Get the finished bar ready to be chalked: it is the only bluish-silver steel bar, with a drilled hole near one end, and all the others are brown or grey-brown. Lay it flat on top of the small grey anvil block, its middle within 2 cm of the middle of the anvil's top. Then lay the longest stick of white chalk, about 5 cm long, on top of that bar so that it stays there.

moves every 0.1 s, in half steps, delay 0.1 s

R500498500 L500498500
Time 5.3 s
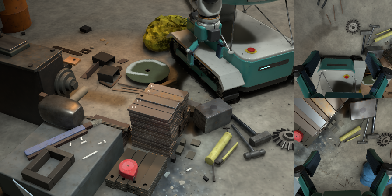C536 R545639487500600500592500539096e537518521 L655620487500600500408500461096e667528549

R500502500 L500502500
R500512500e500514500 L500510500e500514500
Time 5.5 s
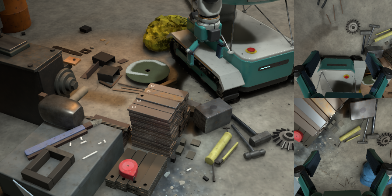C536 R545639487500600500592500539096e537518521 L655620487500600500408500461096e667528549

R500524500e500526500 L500524500e500528500
R500534500e500536500 L500536500e500538500
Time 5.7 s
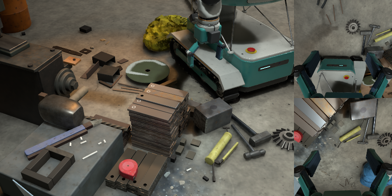C536 R545642487500600500592500539096e537519521 L655622487500600500408500461096e667529549

R500542500e499544497 L500544500e501544498
R500550500e499550495 L501550498e499548497
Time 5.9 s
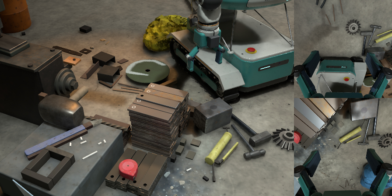C536 R545648487500600500592500539096e537526521 L655628487500600500408500461096e667536549

R500544500e500546496 L501544498e499544497
R500536500e500538500 L500534500e500538500
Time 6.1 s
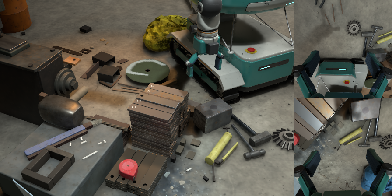C536 R545652487500600500592500539096e537529520 L655633487500600500408500461096e667539549

R500534500e500538500 L500534500e500538500
R500536500e500540500 L500538500e500540500
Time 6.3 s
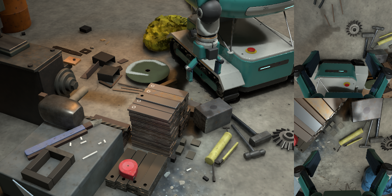C536 R545657487500600500592500539096e536536520 L655638487500600500408500461096e667545549

R500538500e500540500 L500540500e500540500
R500538500e500540500 L500538500e500540500
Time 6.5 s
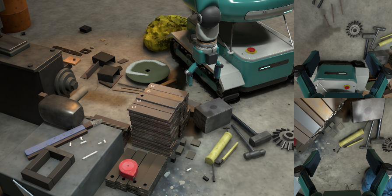C536 R545662487500600500592500539096e536540520 L655643487500600500408500461096e667550549

R500538500e500540500 L500536500e500540500
R500538500e500542500 L500538500e500540500
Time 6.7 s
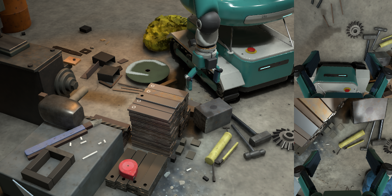C536 R545665487500600500592500539096e536542520 L655646487500600500408500461096e667552549

R500538500e500540500 L500538500e500540500
R500536500e500538500 L500536500e500540500
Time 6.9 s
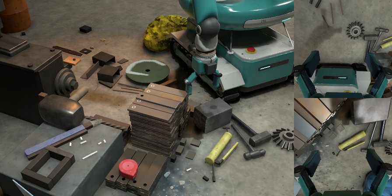C536 R545670487500600500592500539096e536547520 L655650487500600500408500461096e667556549

R500536500e500538500 L500536500e500540500
R501532498e502536501 L498534499e500538500
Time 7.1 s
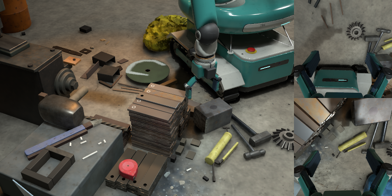C536 R545674487500600500592500539096e536551520 L655655487500600500408500461096e667561549

R501526498e501530505 L498526499e499532502
R500514500e500518504 L500512500e501520503
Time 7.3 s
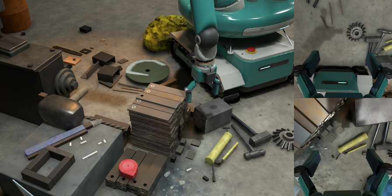C536 R545678487500600500592500539096e537555520 L655659487500600500408500461096e667565549

hold
hold
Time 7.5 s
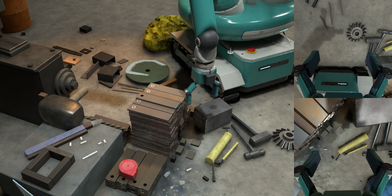C536 R545679487500600500592500539096e537557521 L655659487500600500408500461096e667567549

hold
hold
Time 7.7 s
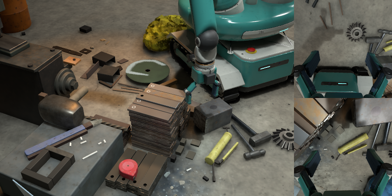C536 R545679487500600500592500539096e537557521 L655659487500600500408500461096e667567549

hold
R482486503500494500491
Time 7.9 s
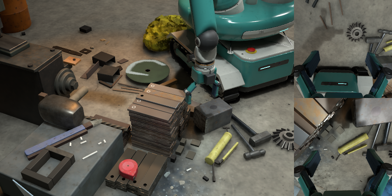C536 R545679487500600500592500539096e537558521 L655659487500600500408500461096e667567549

R461470508500484500483
R446462510500476500500
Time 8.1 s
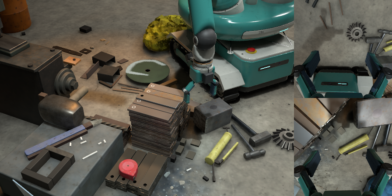C536 R541676488500600500589500545091e535555524 L655659487500600500408500461096e667567549

R437462512500470500479
R435466513500468500500
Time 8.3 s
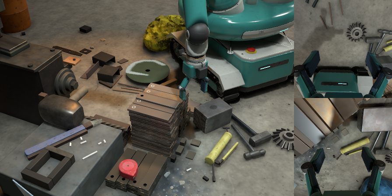C536 R536673489500600500586500552076e533553525 L655659487500600500408500461096e667567549

R435474513500468500490
R433486512502466501500
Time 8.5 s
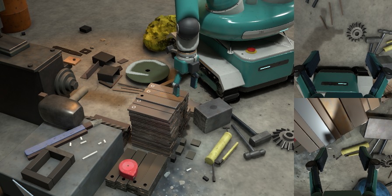C536 R529669491500600499578500562068e530551529 L655659487500600500408500461096e667567549

R433494512502466501495
R431500511500466500500
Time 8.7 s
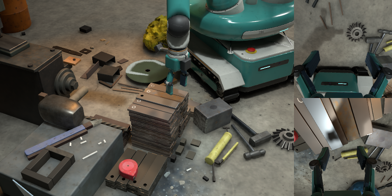C536 R521668492500600500570500572060e527550532 L655659487500600500408500461096e667567549

R429502512500466500500
R431506516500470500500
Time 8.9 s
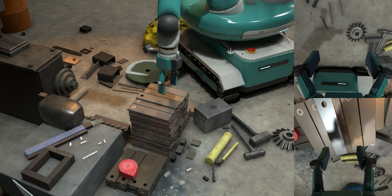C536 R511668494501600500557500582060e522552534 L655659487500600500408500461096e667567549

R436508514499476502500
R447508509499482502500
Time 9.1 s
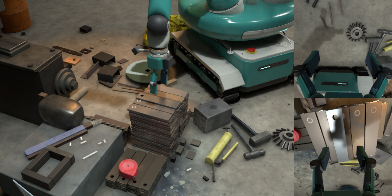C536 R504669496500600500549500587060e519553536 L655659487500600500408500461096e667567549

R461506508502490501500
R479502504502496501500
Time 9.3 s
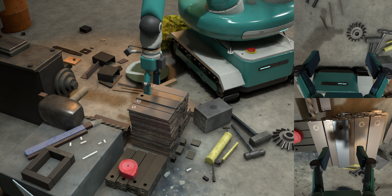C536 R500670496500600500546500589060e518554536 L655659487500600500408500461096e667567549

R493498500
hold
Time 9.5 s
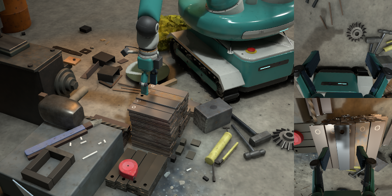C536 R499670497500600500545500589060e517555536 L655659487500600500408500461096e667567549

hold
hold
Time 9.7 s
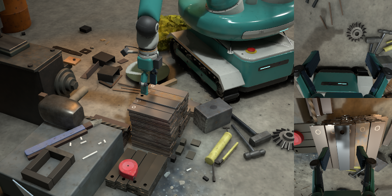C536 R499670497500600500545500589060e517555536 L655659487500600500408500461096e667567549

hold
hold
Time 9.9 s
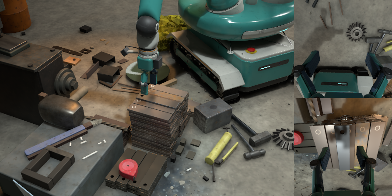C536 R499670497500600500545500589060e517555536 L655659487500600500408500461096e667567549

R503496499
hold
